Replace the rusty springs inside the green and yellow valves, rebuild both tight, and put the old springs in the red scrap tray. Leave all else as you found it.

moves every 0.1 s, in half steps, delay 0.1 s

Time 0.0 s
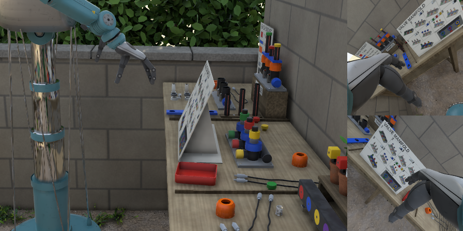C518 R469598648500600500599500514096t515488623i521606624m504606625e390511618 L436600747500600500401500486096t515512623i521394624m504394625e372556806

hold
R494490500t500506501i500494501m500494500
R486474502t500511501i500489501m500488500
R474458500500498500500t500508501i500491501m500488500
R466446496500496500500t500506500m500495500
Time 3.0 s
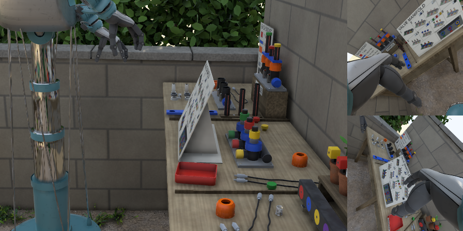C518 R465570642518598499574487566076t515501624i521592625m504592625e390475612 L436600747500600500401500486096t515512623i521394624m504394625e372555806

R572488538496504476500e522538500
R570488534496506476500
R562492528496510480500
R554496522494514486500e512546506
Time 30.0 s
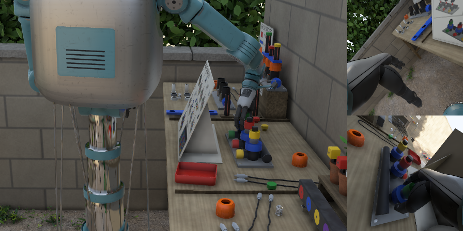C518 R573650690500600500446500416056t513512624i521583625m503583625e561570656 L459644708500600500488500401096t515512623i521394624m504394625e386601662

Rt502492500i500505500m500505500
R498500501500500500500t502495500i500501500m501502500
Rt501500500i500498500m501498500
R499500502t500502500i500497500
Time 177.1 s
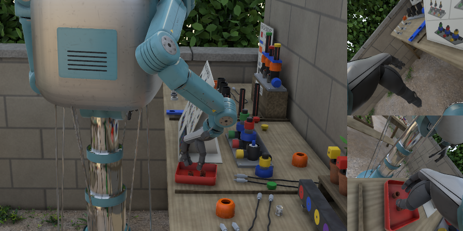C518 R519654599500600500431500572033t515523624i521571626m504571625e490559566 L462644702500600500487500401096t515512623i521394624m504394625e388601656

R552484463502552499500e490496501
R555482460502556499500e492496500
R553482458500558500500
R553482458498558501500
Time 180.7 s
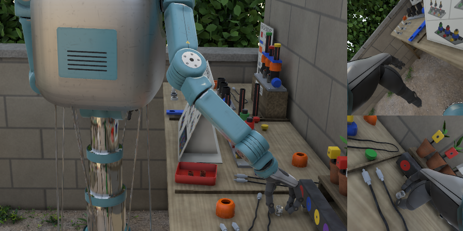C518 R578662547500600500598500521033t515523624i521571626m504571625e510571572 L462644702500600500487500401096t515512623i521394624m504394625e388600656

Rt500504500i500494500m500495500
Rt500504500i500494500m500495500
Rt500504500i500494499m500495500
Rt500504500i500493499m500495500
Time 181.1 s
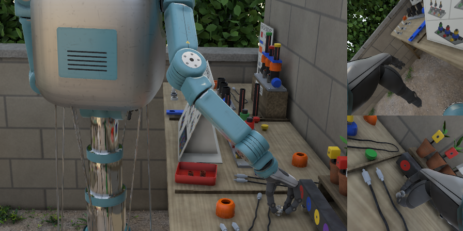C518 R578662547500600500598500521019t515529624i521562626m504564625e510571572 L462644702500600500487500401096t515512623i521394624m504394625e388600656

Rt500499500i500498500m500495500
Rm500495500
Rm500495500
Rm500495500
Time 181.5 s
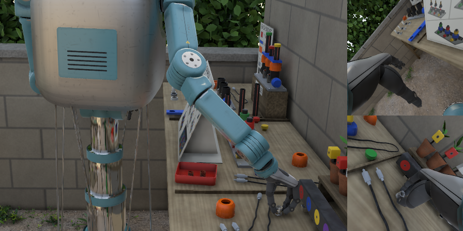C518 R578662547500600500598500521015t515529625i521560626m504558625e510571572 L462644702500600500487500401096t515512623i521394624m504394625e388600656

Rm500495500
Rm500495500
Rt500504499i500497499m500500499
Rt501508498i500494498m500500499
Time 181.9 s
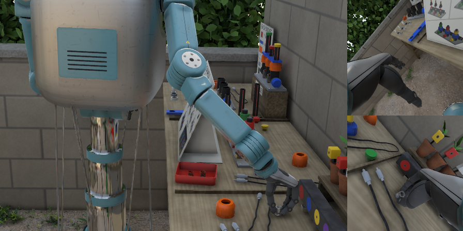C518 R578662547500600500598500521013t515528624i521560626m504552625e510571572 L462644702500600500487500401096t515512623i521394624m504394625e388600656

Rt501509498i500494498
hold
Ri500494498
hold
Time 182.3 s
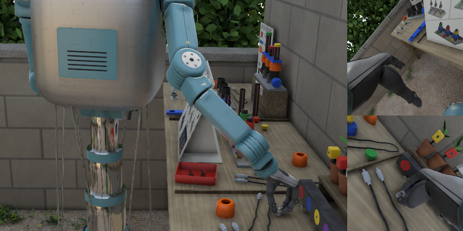C518 R578662547500600500598500521010t515531624i521559626m504553625e510571572 L462644702500600500487500401096t515512623i521394624m504394625e388600656

Rt501506499
hold
R500496500
R500480500
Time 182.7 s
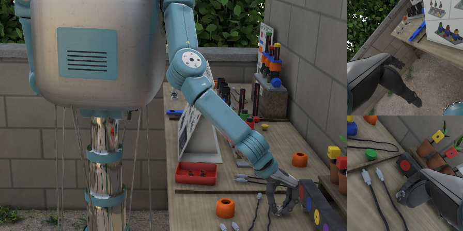C518 R578662547500600500598500521010t515531624i522559625m504553625e510571572 L462644702500600500487500401096t515512623i521394624m504394625e388600656

R500462500e476466473
R498450507500496500500e471456469
R495448518500488500500e472456473
R494452537500474500500
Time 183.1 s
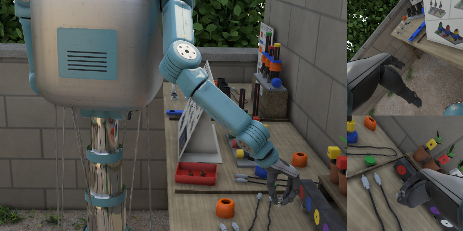C518 R578654548500600500597500523010t515531624i522559625m504553625e506565568 L462644702500600500487500401096t515512623i521394624m504394625e388601656

R492460554500460500500
R492464567502452499500
R491464571502448499500t502508498i499493498
R491466573500446500500t502509498i499492498m500499500e495488495
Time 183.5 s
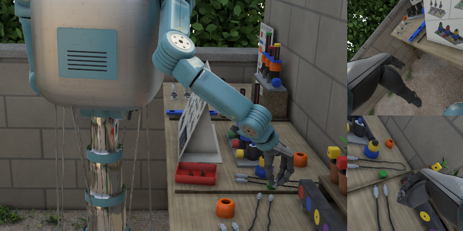C518 R576645560500600500586500551010t515531624i522559625m504553625e501559564 L462644702500600500487500401096t515512623i521394624m504394625e388600656

R492470575500446500500t502510497i499492497m500498499e498502501
R494476574501446502500e504512505
R496480574502446501500t502511497i499490497m500498499e509522510
R498484575502446499500e516528514
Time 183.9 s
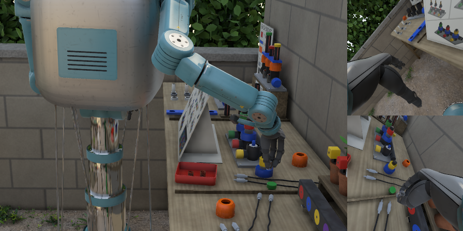C518 R575639576500600499559500581009t515532624i521559626m504552624e501558564 L462644702500600500487500401096t515512623i521394624m504394625e388600656

R499490577500446500500e521532517
R499492577501446502500e528534519
R499492577501446502500e535526515
R499490577500446500500
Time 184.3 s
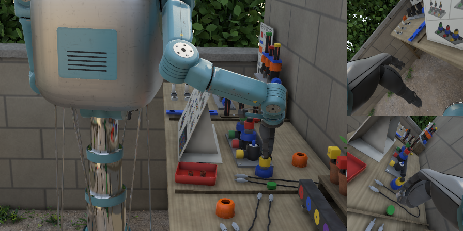C518 R574637592500600500523500597009t515532624i521559626m504551624e505565567 L462644702500600500487500401096t515512623i521394624m504394625e388601656

R499492577500446500500
R499494579501446502500
R500496581502446501500
R500500581502446499500e556524530
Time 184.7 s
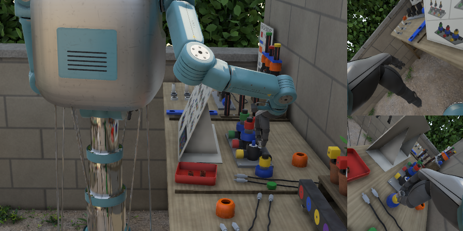C518 R574635609500600500482500598009t515532624i521559626m504551624e515566569 L462644702500600500487500401096t515512623i521394624m504394625e388601656

R500504581500448500500e554530539
R500508583500450500500
R500512583500452500500
R500512581500454500500
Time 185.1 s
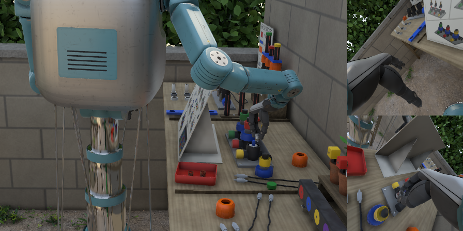C518 R574636627500600500446500584009t515532624i521559626m504551624e528571576 L462644702500600500487500401096t515512623i521394624m504394625e388600656

R501510572500458500500i499489496
R500506552500470500500
R500504531500482500500
R500502515500490500500
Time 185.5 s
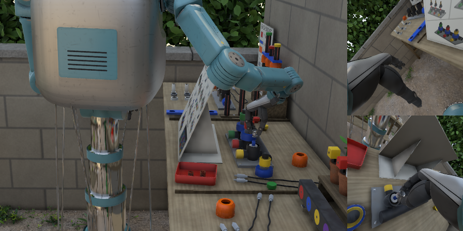C518 R574638640500600500426500567009t515532624i521559626m504551624e540573585 L462644702500600500487500401096t515512623i521394624m504394625e388600656

R500502506
Rm500500501
hold
hold
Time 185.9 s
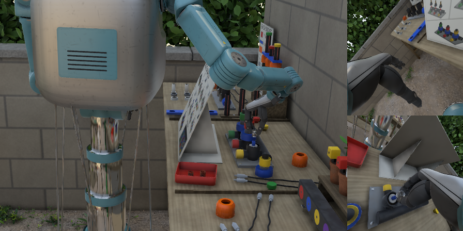C518 R574639642500600500424500564009t515531624i521559626m504551624e542573587 L462644702500600500487500401096t515512623i521394624m504394625e388600656

R500512500
R500524500
R498528501
R498528501
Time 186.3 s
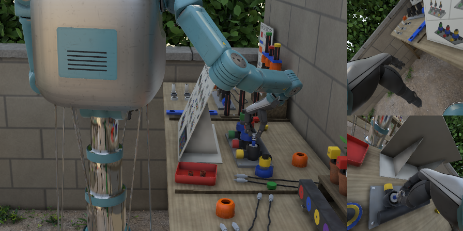C518 R574642642500600500424500565009t515531624i521559626m504551625e542574588 L462644702500600500487500401096t515512623i521394624m504394625e388600656

R500526500
R500522500
R500512500
R500504500
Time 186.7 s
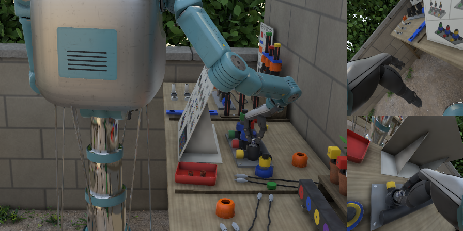C518 R574647642500600500424500565009t515531624i521559626m504551625e542576590 L462644702500600500487500401096t515512623i521394624m504394625e388600656

hold
hold
Rt502509498i499491497
Rt501504499i500496499
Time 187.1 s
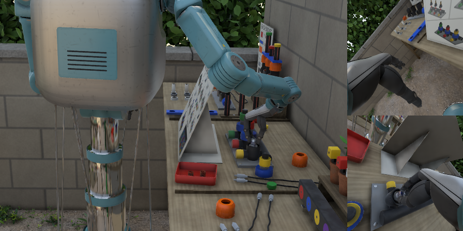C518 R574647642500600500424500565009t515531624i521559626m504551625e542576590 L462644702500600500487500401096t515512623i521394624m504394625e388600656

Rt500500499i500501500
Rt500499500m500501500
Rt500499500i500502500m500503500
Rt500498500i500502500m500504500
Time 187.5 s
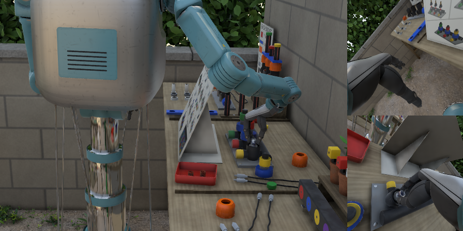C518 R574647642500600500424500565012t515530624i521560626m504552625e542576590 L462644702500600500487500401096t515512623i521394624m504394625e388600656

Rt500496500i500504500m500505500
Rt500492500i500509499m500514500
Rt500494500i500507499m500514500
Rt500498500
